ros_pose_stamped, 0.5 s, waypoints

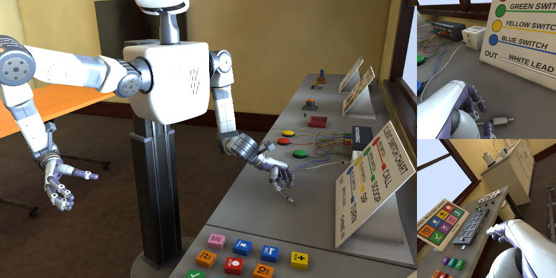R 208 -467 195, 81 50 -31, 52 -86 -5, 96, tips 15 -12 123, 21 106 124, 4 106 125, -13 107 122, -28 104 102. L 483 129 38, 49 -7 -87, -14 -99 0, 7, tips 17 -31 107, 18 -63 108, 7 -43 74, -10 -40 66, -21 -39 59. Base. Camera 1021 -786 620, -66 66 -35, 71 70 -3
right_pose: {position: {x: 0.2075, y: -0.4675, z: 0.1951}, orientation: {x: -0.784, y: -0.204, z: -0.559, w: 0.175}}
right_gripper: {position: 0.0960}
right_thumb: {thumb_x: 0.0149, thumb_y: -0.0120, thumb_z: 0.1231}
right_index: {index_x: 0.0211, index_y: 0.1056, index_z: 0.1242}
right_middle: {middle_x: 0.0039, middle_y: 0.1063, middle_z: 0.1253}
right_ring: {ring_x: -0.0126, ring_y: 0.1067, ring_z: 0.1216}
right_little: {little_x: -0.0281, little_y: 0.1044, little_z: 0.1022}
left_pose: {position: {x: 0.4834, y: 0.1289, z: 0.0376}, orientation: {x: 0.965, y: -0.068, z: 0.253, w: 0.019}}
left_gripper: {position: 0.0068}
left_thumb: {thumb_x: 0.0174, thumb_y: -0.0314, thumb_z: 0.1066}
left_index: {index_x: 0.0179, index_y: -0.0629, index_z: 0.1084}
left_middle: {middle_x: 0.0066, middle_y: -0.0434, middle_z: 0.0737}
left_ring: {ring_x: -0.0101, ring_y: -0.0404, ring_z: 0.0659}
left_little: {little_x: -0.0214, little_y: -0.0390, little_z: 0.0593}
base: {forward: 0.0000, left: 0.0000, turn_left: 0.000}

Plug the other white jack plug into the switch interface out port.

right_pose: {position: {x: 0.2076, y: -0.4672, z: 0.1952}, orientation: {x: -0.784, y: -0.204, z: -0.559, w: 0.175}}
left_pose: {position: {x: 0.5080, y: 0.1273, z: -0.0031}, orientation: {x: 0.952, y: -0.176, z: 0.246, w: 0.047}}
left_gripper: {position: 0.0089}
left_thumb: {thumb_x: 0.0175, thumb_y: -0.0296, thumb_z: 0.1066}
left_index: {index_x: 0.0176, index_y: -0.0646, index_z: 0.1074}
left_middle: {middle_x: 0.0066, middle_y: -0.0435, middle_z: 0.0738}
left_ring: {ring_x: -0.0101, ring_y: -0.0404, ring_z: 0.0657}
left_little: {little_x: -0.0207, little_y: -0.0391, little_z: 0.0588}
